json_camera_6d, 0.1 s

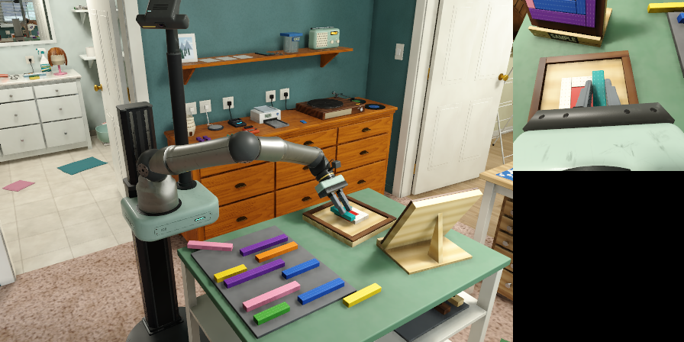R 315 139 1475, 46 84 -27, -79 25 -56, 23. Base. Camera 783, -2 -92 -40
{"arm": {"position": [0.315, 0.139, 1.475], "rotation": [0.407, -0.474, -0.781, -0.789, 0.249, -0.562], "gripper": 0.023}, "base": [0.000, 0.000, 0.000]}

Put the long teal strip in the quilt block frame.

{"arm": {"position": [0.313, 0.142, 1.476], "rotation": [0.407, -0.474, -0.781, -0.789, 0.249, -0.562], "gripper": 0.012}, "base": [0.000, 0.000, 0.000]}
